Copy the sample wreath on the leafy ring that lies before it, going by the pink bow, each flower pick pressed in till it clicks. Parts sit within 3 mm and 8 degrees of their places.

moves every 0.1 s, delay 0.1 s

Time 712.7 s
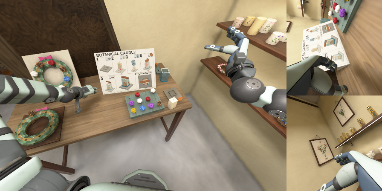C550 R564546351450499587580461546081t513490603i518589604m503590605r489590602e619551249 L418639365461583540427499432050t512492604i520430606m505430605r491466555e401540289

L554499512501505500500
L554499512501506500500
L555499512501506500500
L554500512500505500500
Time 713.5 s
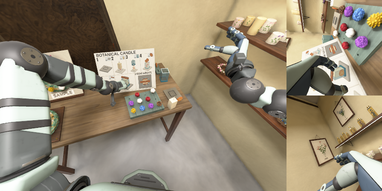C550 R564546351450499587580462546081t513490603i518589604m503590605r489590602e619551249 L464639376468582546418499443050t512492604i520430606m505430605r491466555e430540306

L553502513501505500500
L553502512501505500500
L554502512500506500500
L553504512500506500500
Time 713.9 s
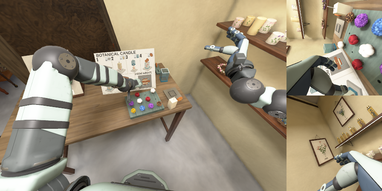C550 R564547351450499587580462546081t513490603i518589604m503590605r489590602e619551249 L487641382471582549414500450050t512492604i520430606m505430605r491466555e445545311

L552506512501505500500
L550508512501505500500
L543510510501505500500
L532511507501504500500
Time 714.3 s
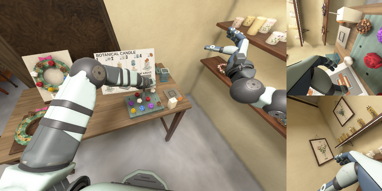C550 R564547351450499587580462546081t513490603i518589604m503590605r489590602e618551249 L509644387475582552410499457050t512492604i520430606m505430605r491466555e460554313

L519512504
L509511501
L502506500
hold
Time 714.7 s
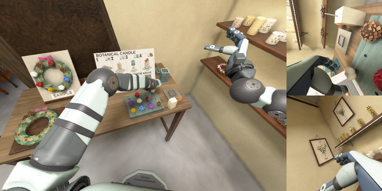C550 R564547351450499587580462546081t513490603i518589604m503590605r489590602e618551249 L516649389476582553409499459050t512492604i520430606m505430605r491466555e468563313

L499499499
hold
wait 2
L498499499
L496500500
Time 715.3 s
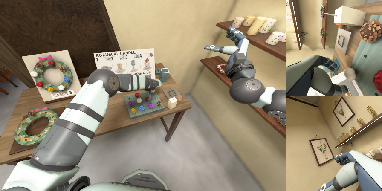C550 R564547351450499587580462546081t513490603i518589604m503590605r489590602e618551249 L517649389476581553409500459050t512492604i520430606m505430605r491466555e468564313

hold
hold
hold
L499506498500501499500t501497500i500502500m500503500
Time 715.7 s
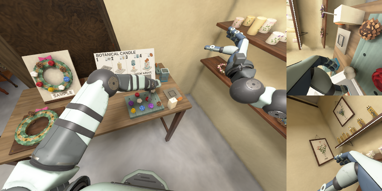C550 R564547351450499587580462546081t513490603i518589604m503590605r489590602e618551249 L516649389476581553409500459050t512492604i520430606m505430605r491466555e468564313

L500513498t501494500i500505500m500505500
L499517498m500505500e500517502
L499516499t500495500i500505500m500505500e500518502
L499512499t500496500i500505500m500505500
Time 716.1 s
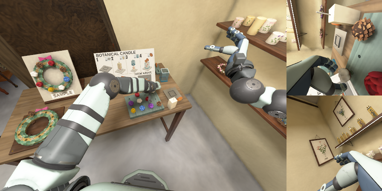C550 R564547351450499587580462546081t513490603i518589604m503590605r489590602e618551249 L516655389477582553408500460040t513487604i520434606m505434605r491466555e468568314

L499508499t500496500i500506500m500505500
Lt500496500i500506500m500505500
Lt500496500i500506500m500505500
Lt500499500i500501500m500501500
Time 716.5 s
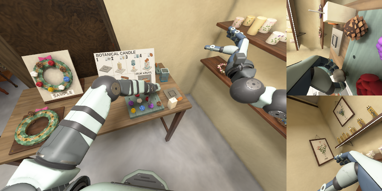C550 R564546351450499587580462546081t513490603i518589604m503590605r489590602e618551249 L516658389477582553408500460032t513484604i520440606m505439606r491466555e468571314

Lt500493499i499503499m500503499r500500499
Lt501486497i499506498m500505497r500500497
Lt501482496i499508498m500508497
hold
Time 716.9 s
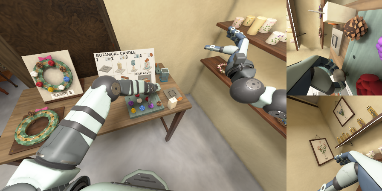C550 R564546351450499587580462546081t513490603i518589604m503590605r489590602e618551249 L516658389477582553408500460029t513483604i520441605m505441605r491466553e468571314

L499492498t502483496i499509498m500508498r500500498
L498484498r500500498
L495474498r500500498
L489469496500499500500r500500498
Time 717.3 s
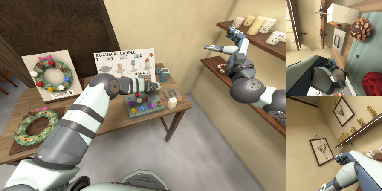C550 R564546351450499587580462546081t513490603i518589604m503590605r489590602e618551249 L516654389477582553408500460029t513483604i520441605m505441605r491466551e468568314

L473469491500497500500
L458474486500496500500r500499498
L449479483500495500500e464467496
L447483483500495500500e462472494
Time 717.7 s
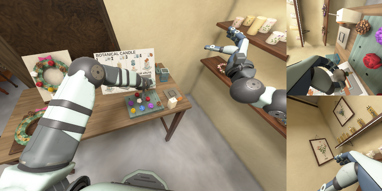C550 R564546351450499586580462546081t513490603i518589604m503590605r489590602e618551249 L506643386475581552410500457029t513483604i520441605m505441605r491466549e459554313

L447487483500495500500e463477492
L447489483500495500500t501483496r500499499e464480491
L446491482500495500500e464482489
L446492482499495500500e463485488
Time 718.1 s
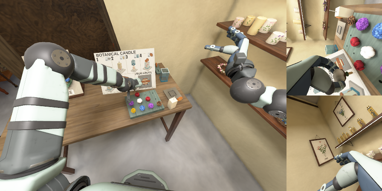C550 R564546351450499587580462546081t513490603i518589604m503590605r489590602e619552249 L482637378471581550414501449029t513483604i520441605m505441605r491465548e444543309

L446493482499495500500
L446493483500495500500
L445495483500495500500
L445495483500495500500
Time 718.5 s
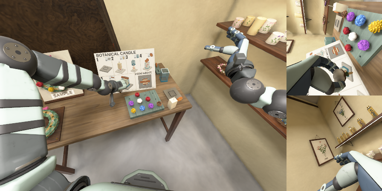C550 R564546351450499586580462546081t513490603i518589604m503590605r489590602e619552249 L459634371468582548418500443029t513483604i520441605m505441605r491464547e428537303

L446495482500495500500
L446496482500495500500e462499475
L446496482500495500500e463501474
L445497482500495500500e466502472
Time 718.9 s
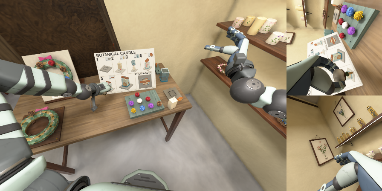C550 R564546351450499586580462546081t513490603i518589604m503590605r489590602e619551249 L436632364464582545422501437029t513483604i520441605m505441605r491464547e411534293

L446497483500495501500e469502472
L446499483500495501500e472504472
L446498483500495500500
L446499482500495500500
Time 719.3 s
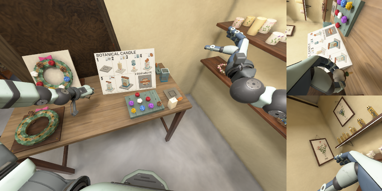C550 R564546351450499586580461546081t513490603i518589604m503590605r489590602e619551249 L416632358461581543426500433029t513483604i520441605m505441605r491464547e398535281

L447500482500495500500e493497484
L447501482500495500500e505492497
L446500483500495500500e509493505
L446501483500495500500e507498509
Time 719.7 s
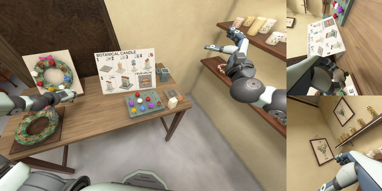C550 R564546351450499587580461546081t513490603i518589604m503590605r489590602e619551250 L394632351459582540431501428029t513483604i520441605m505441605r491464547e394534274

L446502483500495501500e503504511
L446503482500495501500e498509509
L446503482500495500500e492513504
L447504482500495500500
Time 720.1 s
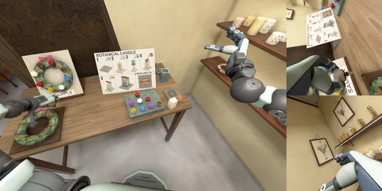C550 R564546351450499587580461546081t513490603i518589604m503590605r489590602e619551250 L370632344455582537436500423029t513483604i520441605m505441605r491464547e395535277

L447505482500495500500
L447506482500495500500
L447507482500495500500
L448508483501495500500
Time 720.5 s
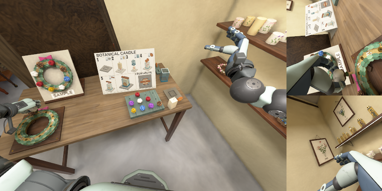C550 R564546351450499586580461546081t513490603i518589604m503590605r489590602e619551250 L345635336453582533442500418029t513483604i520441605m505441605r491464547e388543274

L448511483501494501500
L451514484500494501500
L460517486500496500500
L470517490500497500500
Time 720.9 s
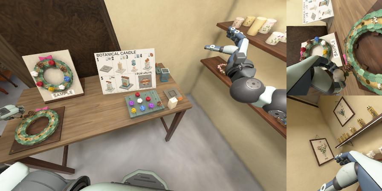C550 R564546351450499586580461546081t513490603i518589604m503590605r489590602e619551250 L324641329451582530449500414029t513483604i520441605m505441605r491464547e379558267

L483516493
L494512497501499501500
L500507499
hold
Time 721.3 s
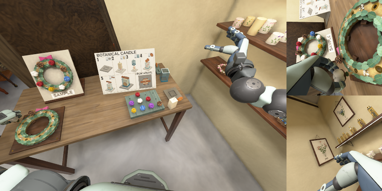C550 R565546352450499587580461546081t513490603i518589604m503590605r489590602e620551250 L317647327450582529450500413029t513483604i520441605m505441605r491464547e376570263

hold
hold
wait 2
L502498499t503483496
L503498498
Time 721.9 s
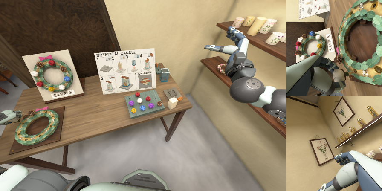C550 R565546352450499587580461546081t513490603i518589604m503590605r489590602e619551250 L317648327450582529451500413029t513483604i520441605m505441605r491464547e375571263

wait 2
L501498499
hold
L501499499
L501501498t500482496
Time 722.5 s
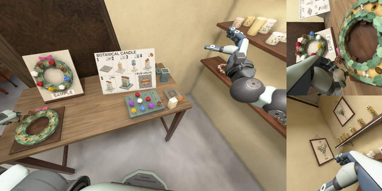C550 R565546352450499587580461546081t513490603i518589604m503590605r489590602e619551250 L318647327450582529451500413029t514483604i520441605m505441605r491464547e375570263

L501503498
L501505498
L501506498
L501506499
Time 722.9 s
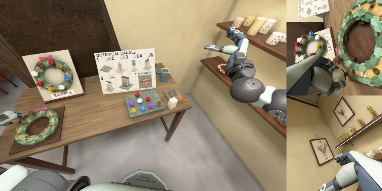C550 R565546352450499587580461546081t513490603i518589604m503590605r489590602e619551250 L318650326450582529451500413029t513483604i520441605m505441605r491464547e375571263

L501505499
hold
hold
hold
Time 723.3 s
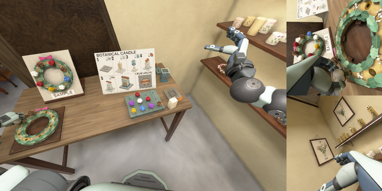C550 R565546352450499587580461546081t513490603i518589604m503590605r489590602e619551250 L318652326450582529451500413029t513482604i520441605m505441605r491464547e375573262

L501502501497500499500t502479494i499511497m499510497
L500504502495500498500t503468488i498517495m499515494
L500505501t504465486i498518494m499517493
L500505499t504464485i498520494m500517493
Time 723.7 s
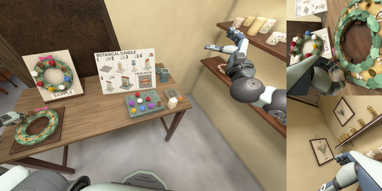C550 R565546352450499587580461546081t513490603i518589604m503590605r489590602e619551250 L318653327451583526451498413028t513482604i520441605m505442605r491464547e375574262

L500506498
L499507499m500517493
L499509498
L499510497
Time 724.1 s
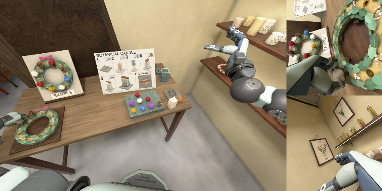C550 R564546352450499587580461546081t513490603i518589604m503590605r489590602e619551250 L317655328451583526450498413027t512482604i521442605m505442605r491464547e374577262

L498510497
hold
hold
hold
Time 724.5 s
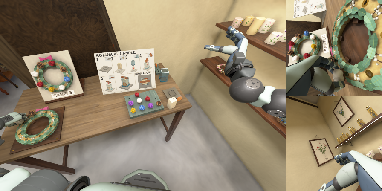C550 R564546352450498587580462546081t513490603i518589604m503590605r489590602e618551251 L316655328451583526450498413027t511482604i521442605m505442605r491464547e373579261

L499503498t505468488i497517495m500516494
L501497498t504472491i497515496m500514495
L501495499t503476493i497513497m500512496
L501494499t502478494i498512497m500511496
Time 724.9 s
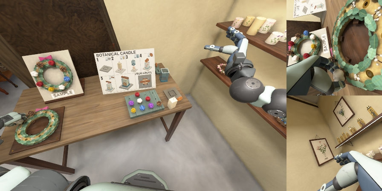C550 R564546352450499587580462546081t513490603i518589604m503590605r489590602e619551250 L317655328451584525451497413027t512482604i521442605m505442605r491464547e374577262

Lt501480495i498511497m500509497
Lt501481495i499510497
Lt500482496m499508497
L501495499t500483496i498509498
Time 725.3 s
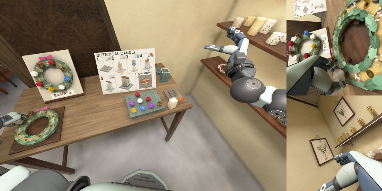C550 R565546351450499587580461546081t513490603i518589604m503590605r489590602e620551249 L318654327452584525450497413028t513483605i521442606m506442605r491464547e375575262

Li498509498
hold
L501496499t499488497i499507498m500506498
L501498499t500496499i500502499m500502499
L501501499t499500500i500499500m500499500
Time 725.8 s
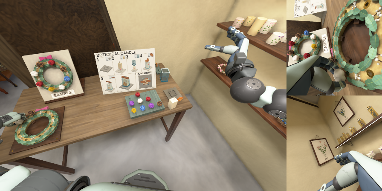C550 R565546351450499587580461546081t513490603i518589604m503590605r489590602e620551249 L318654327452584525450497413028t513483605i521441606m505442605r491464547e375575262

Lt499500500
Lt499500500i500499500m500499500
L502500498t500501500i500499500m500498500
L502499498t500503500i500497500m500497500
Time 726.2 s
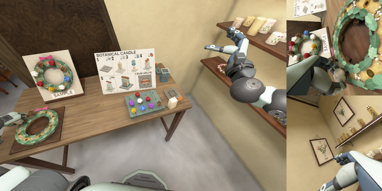C550 R565546352450499587580461546081t513490603i518589604m503590605r489590602e619551250 L317655328451583525451497413032t513485605i521440606m505441605r491464547e375576262

L502494499t500506500i499493500m500493500r500501502
L502489499t500508500i499491500m500491500r500501504
L504480499t499505500i499492500m500492500r500501504
L509475501i500496500r500501505
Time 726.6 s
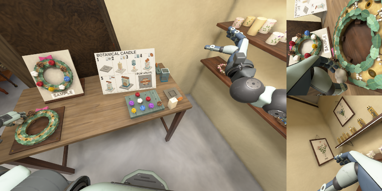C550 R565546352450499587580461546081t513490603i518589604m503590605r489590602e619551250 L318653327451584525451497413040t513489605i521435606m505436605r491465548e375574263

L524474506500502500500r500501504e509462512
L540479510500504500500r500501503e514456514
L550484513500504500500r500500502
L555489515500504500500
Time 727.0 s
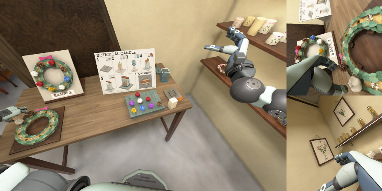C550 R565546352450499587580461546081t513490603i518589604m503590605r489590602e620551250 L325644330452584526449498414050t512492605i520430606m505430605r492466554e379559268

L556492516500505500500
L556494516500505500500
L556495515500504499500e519478513
L556496515500504499500
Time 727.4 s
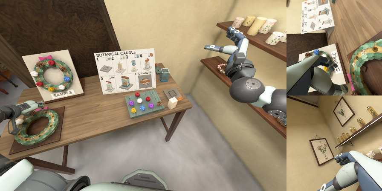C550 R564546352450499587580461546081t513490603i518589604m503590605r489590602e619551250 L350640337453583530443497418050t512493605i520430606m505430605r491466555e388545276

L556496516501505500500
L556496516501505500500
L556497516500504500500
L556498516500504500500
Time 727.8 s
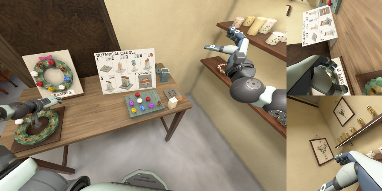C550 R564546351450499587580461546081t513490603i518589604m503590605r489590602e619551250 L373638344456583533438498421050t512493605i520430606m505430605r491466555e396538281

L556498516500505499500e520492515
L556498516500505499500e521494515
L555498516500504500500e524495517
L556499515500504500500e528496519
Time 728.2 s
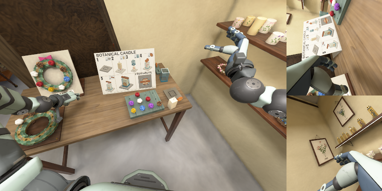C550 R564546351450499587580462546081t513490603i518589604m503590605r489590602e619551250 L396638352458583536433499425050t512493605i520430606m505430605r491466555e405534288

L556499516501504500500
L555499516501504500500
L555499516500504500500
L555500516500505500500
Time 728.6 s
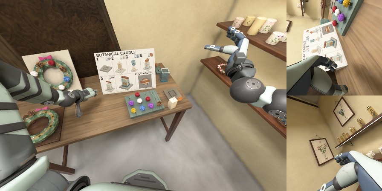C550 R564546351450499587580462546081t513490603i518589604m503590605r489590602e619551249 L420638359460583539429499429050t512493605i520430606m505430605r491466555e417532295

L555500516501505500500
L555501515501504500500
L555501516500504500500
L555502516500504499500
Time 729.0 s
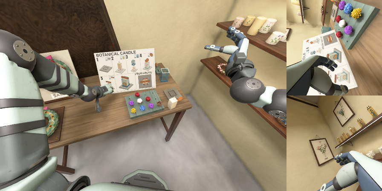C550 R564546351450499587580462546081t513490603i518589604m503590605r489590602e619551249 L443638366462583542425499434050t512493605i520430606m505430605r491466555e433533302

L554503516500504499500
L554504515501504500500
L554505516501505500500e531516509
L552507515501505500500e528519509
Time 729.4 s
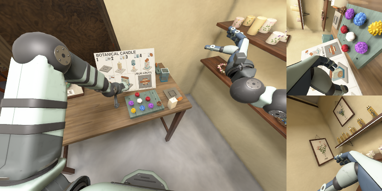C550 R564546351450499587580462546081t513490603i518589604m503590605r489590602e619551249 L467640373465583544421499439050t512493605i520430606m505430605r491466555e449537306

L543510513500504500500
L533513509500503500500
L520513506
L510511503
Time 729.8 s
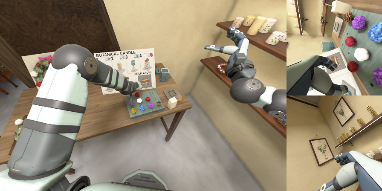C550 R564546351450499587580462546081t513490603i518589604m503590605r489590602e618551249 L486645379468583546417499444050t512493605i520430606m505430605r491466555e459545309

L502507500
L499502499
hold
hold
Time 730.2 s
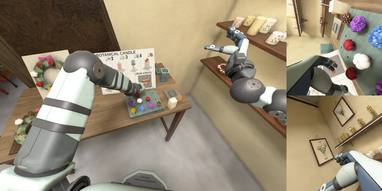C550 R564546351450499587580462546081t513490603i518589604m503590605r489590602e618551249 L489648380468583546417499444050t512493605i520430606m505430605r491466555e461548310

L499499499
hold
L498500499
L497500499
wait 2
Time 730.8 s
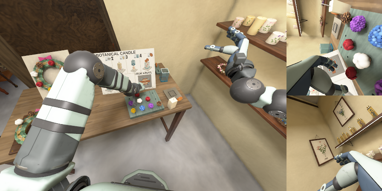C550 R564546351450499587580462546081t513490603i518589604m503590605r489590602e618551249 L488648380468583546417500444050t512493605i520430606m505430605r491466555e461548310

hold
L499507499t500497500i500503500m500504500
L499514499t500496500i500505500m500505500
L499518499t500496500m500505500
L499518500501501499500t500496500i500505500m500505500
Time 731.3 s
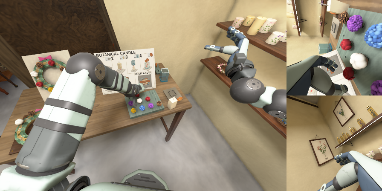C550 R564546351450499587580462546081t513490603i518589604m503590605r489590602e618551249 L488650380468583546417499444047t512491605i520431606m505431605r491466555e461550311

L499514499t500496500i500505500m500505500
L499509499t500496500i500506500m500505500
L499504499t500496500i500506500m500505500
Lt500495500i500506500m500505500
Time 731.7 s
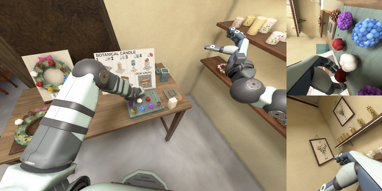C550 R564546351450499587580462546081t513490603i518589604m503590605r489590602e619551249 L488657380469583547417500445035t512486605i520438606m505438605r491466555e462556313

Lt500500499i500507500m500506500
Lt501494499i499503499m500503499
Lt501486497i499505498m500504497r500500498
Lt502479496i498507498m500506497
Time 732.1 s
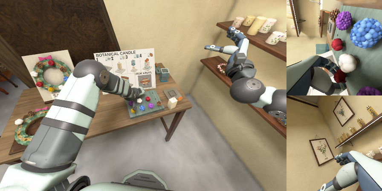C550 R564546351450499587580462546081t513490603i518589604m503590605r489590602e618551249 L488658380469583547417501445031t512486605i521443606m505442606r491466555e462556313

L499498499t501481496i499508498r500500497
L499492499i499510498m500508498
L499484499r500500498
L495475498500499500500t501488498i499508498m500506498r500500498
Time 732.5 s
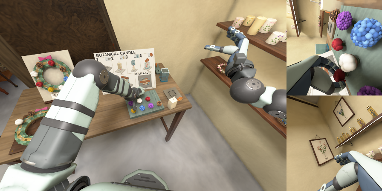C550 R564546351450499587580462546081t513490603i518589604m503590605r489590602e619551249 L488657380469583547417500445029t513483604i520442606m505441605r492466552e462555312

L489469496r500500498
L473471492500497500500r500500498
L456477489500496500500i499507498r500500498
L447484488500495500500e467480493
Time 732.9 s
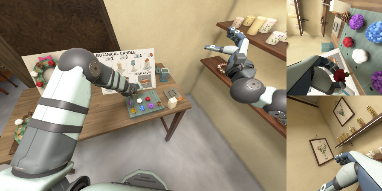C550 R564546351450499587580462546081t513490603i518589604m503590605r489590602e618551249 L485647379469583547417500444029t512484605i520442606m505442605r492466550e458545309

L445489487500495500500r500499498
L444492487500495500500
L444494487499495500500
L445495487500495500500
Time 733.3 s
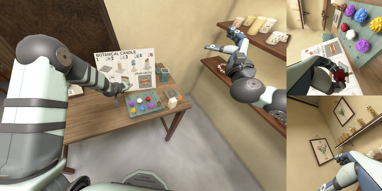C550 R564546351450499586580461546081t513490603i518589604m503590605r489590602e619551249 L464641374465582544422500438029t512484605i521442605m505442605r491465548e445537306

L445496487500495500500r500499499
L444496487500495500500
L444497486500495500500
L444497486500495500500
